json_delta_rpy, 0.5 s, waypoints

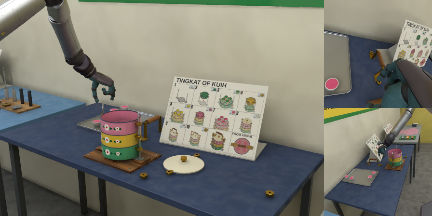R 665 -6 194, 10 10 -99, 83 -56 3, 32, tips 15 14 124, 15 79 125, 6 43 74, -10 40 66, -22 39 59. Base. Camera -483 -1198 659, 76 58 -30, 61 -80 -1

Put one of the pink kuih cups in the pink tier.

{"arm": {"position": {"x": 73.9, "y": 75.2, "z": -96.6}, "rotation": {"roll": 8.0, "pitch": 5.4, "yaw": -15.1}, "grip": 0.33, "thumb": {"thumb_x": 0.0, "thumb_y": 1.0, "thumb_z": -0.1}, "index": {"index_x": 0.0, "index_y": -0.4, "index_z": 0.0}, "middle": {"middle_x": -0.1, "middle_y": 0.1, "middle_z": 0.5}, "ring": {"ring_x": 0.0, "ring_y": 0.1, "ring_z": 0.7}, "little": {"little_x": 0.1, "little_y": 0.0, "little_z": -0.1}}, "base": {"forward": 0.3, "left": 0.2, "turn_left": 0.0}}
